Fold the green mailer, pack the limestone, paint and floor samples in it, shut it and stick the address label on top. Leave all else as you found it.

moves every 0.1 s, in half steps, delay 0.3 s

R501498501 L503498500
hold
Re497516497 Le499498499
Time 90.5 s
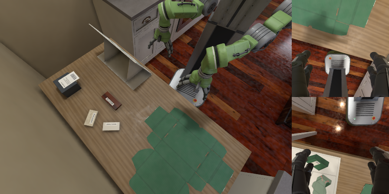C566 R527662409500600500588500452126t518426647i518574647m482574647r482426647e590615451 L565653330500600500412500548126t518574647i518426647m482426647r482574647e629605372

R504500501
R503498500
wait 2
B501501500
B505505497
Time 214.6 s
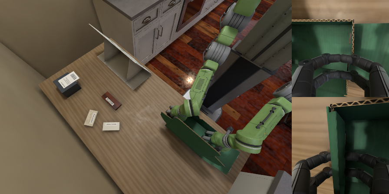C566 R547702308487599511571517432006t518493626i518515625m482515625r482494628e591625367 L589690268482598508571518432000t518505629i518495630m482494627r482506626e661624310

R508506498501500498500t500499500i500501500m500501500r500499500
R508506498501500498500t500498500i500502500m500502500r500499500
Rt500498500i500503500m500503500r500499500
Rt500494502i500506502m500506502r500496500
Rt500491503i500508504m500508504r500489500 L504520502504500500500
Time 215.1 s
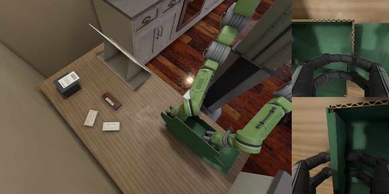C566 R548702308488599511571516432008t518491627i518515625m482515625r482492629e591625367 L589690268482598508571518432000t518505629i518495630m482494627r482506626e661624310

Rt500490503i500510505m500510505r500488500
Rt500495502i500509505m500509505r500492501
Rt500499501m500507504r500498501
Ri500504502m500504502
Ri500501501
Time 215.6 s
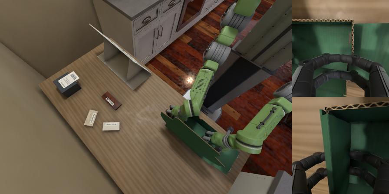C566 R549702307488599511572516432030t518480630i518526630m482526630r482480630e592626367 L590690268482598508571519432000t518505629i518495630m482494627r482506626e661624310

R498502499m500497499r500501500
Ri500498500m500496498
Rm500495498
Ri500497499
Ri500497499m500496499
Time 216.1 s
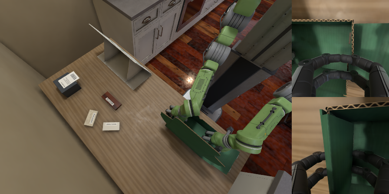C566 R549702307488599511572516432035t518480631i518531632m482531632r482479630e592626367 L590690268482598508571519432000t518505629i518495630m482494627r482506626e661624310

Ri500497499m500496499
Ri500498499
hold
hold
hold
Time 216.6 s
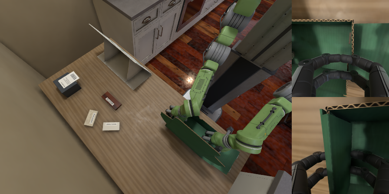C566 R549702307488599511572516432031t518480631i518527631m482527631r482480630e592626367 L590690268482598508571519432000t518505629i518495630m482494627r482506626e661624310

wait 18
Rm500499500
hold
hold
hold
hold
Rm500499499
hold
hold
hold
Rm500499500
hold
hold
hold
hold
hold
hold
hold
hold
hold
hold
hold
hold
Rm500499501
hold
hold
hold
hold
Rm500500499
hold
hold
hold
hold
hold
hold
Ri500499500
hold
hold
hold
hold
hold
Ri500499499m500499500
hold
hold
hold
Ri500499500
hold
hold
hold
hold
hold
hold
hold
hold
hold
Rm500500501
hold
hold
hold
Ri500499501m500499500
hold
Rm500499499
Ri500499500
Rm500497499r500502500
R498500499498500499500t500503500m500492500r500505500
R498500499496500495500m500498500
R500502500494500494500m500501500
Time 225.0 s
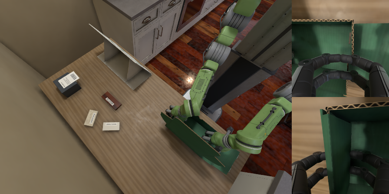C566 R549702307488599511572516432030t518480631i518526631m482526631r482480630e592626367 L590690268482598508571519432000t518505629i518495630m482494627r482506626e661624310

R500504500494500494500t500502500
R500504500495500493500
R498502499494500494500t500497500i500499499m500499499
R498502499489500499500t500501498i500492497m500491497r500507497
R500504500483498502500t500508494i500482491m500482491r500516491
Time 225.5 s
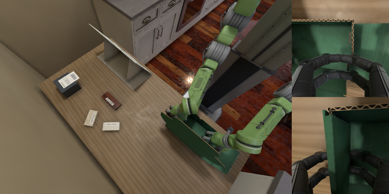C566 R549702307491599508572511432027t518483631i518525631m482525631r482484630e592626368 L590690268482598508571519432000t518505629i518495630m482494627r482506626e661624310

R500506500476498510500t500515490i500474485m500474485r500523484
R501506498473500517500t500514491i500478486m500478486r500522484
R503504499472500521500t500506497i500487494m500487493r500518488
R503502499473498524500t500503500i500492498m500492496r500513491
R503502499473498524500t501500501i500497500m500495497r500509493
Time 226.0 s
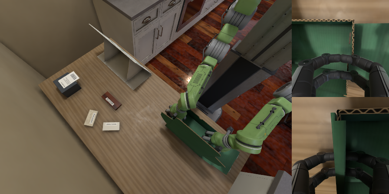C566 R549703307491599494573502431006t518490625i518513625m482512625r482491627e595628375 L589690268482598508571519432000t518505629i518495630m482494627r482506626e661624310

R504500500476498523500t501498502i500500502m500498498r500507494
R504500500484498516500t500496503i500503503m500502500r500504497
R503500499491500509500t500495503i500505504m500504501r500501498
R501500498495500504500t500496503i500503505m500503504r500494502
Ri500501505m500501505r500493503
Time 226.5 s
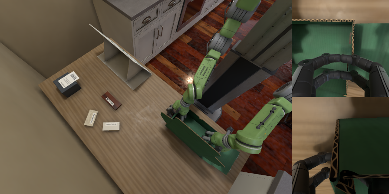C566 R548703307472592471572500431007t519490626i518513625m482512627r482491628e604631390 L589690268482598508571519432000t518505629i518495630m482494627r482506626e661624310

Ri500499504m500499503r500493503
Rr500498501
Ri500500503m500499499
Rt500503501i500501502m500497500r500503500
Rt500505501i500501501m500494500r500505500
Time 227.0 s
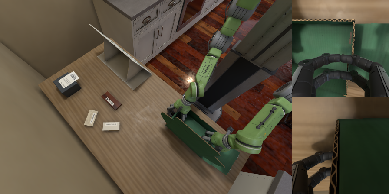C566 R549703307469589467573500431015t519485630i518515630m482516631r482486630e606631392 L589690268482598508571519432000t518505629i518495630m482494627r482506626e661624310

R498504499t500505500i500501500m500495500r500505500
Rt500504499m500499499r500506499
Rt500499499i500499500m500498499r500501499
Rt500505496i500489495m500488493r500510494
Rt500512491i500480488m500478485r500519486
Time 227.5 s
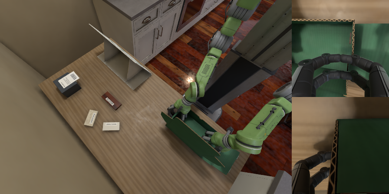C566 R549703307469589467573500431010t519489631i518514630m482512632r482488631e606631393 L589690268482598508571519432000t518505629i518495630m482494627r482506626e661624310

R498504499495500504500t500517488i500475483m500473479r500526480
R498506499493500508500t500515490i500479485m500475481r500524482
R498512499490500510500t500511493i500483490m500479486r500520486
R498516499489500512500t499513492i500481488m500477483r500522483
R498518499490500510500t499514490i500479486m500475479r500524480
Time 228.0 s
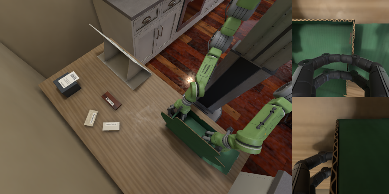C566 R549703307467588465573500431005t519490629i518511628m482510630r482490630e606631393 L589690268482598508571519432000t518505629i518495630m482494627r482506626e661624310

Rt500516489i500477485m500474478r500526479
hold
hold
R496522498490502515500
R496526498485502519500
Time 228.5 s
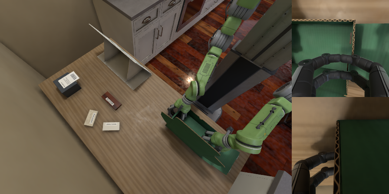C566 R549703307466586461573499432005t519490629i518511628m482510631r482490631e607632395 L589690268482598508571519432000t518505629i518495630m482495627r482506626e661623310

R496528498483502518500
R496530498482504520500
hold
hold
R498536499
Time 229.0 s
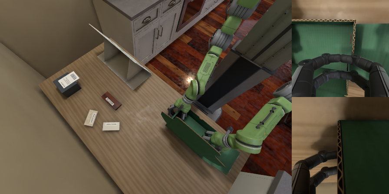C566 R549703306464584458575499433005t520491629i518511628m482510631r482490631e608632396 L589690268482598508570519432000t518505629i518495630m482495627r482506626e660623309

hold
hold
hold
R503536504484510512500
R503536504482510513500
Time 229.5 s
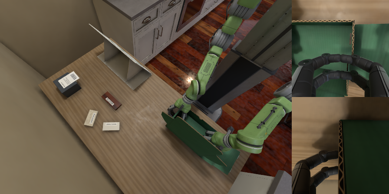C566 R548702306462582457576501435005t520492629i518512628m482510632r482490632e608632397 L590690268482598508571519432000t518505629i518495630m482494627r482506626e661624310

R503536504480512512500
R504538505480512512500
R504540505480512512500i500474483m500472476r500525478
R506542506477514508500
hold
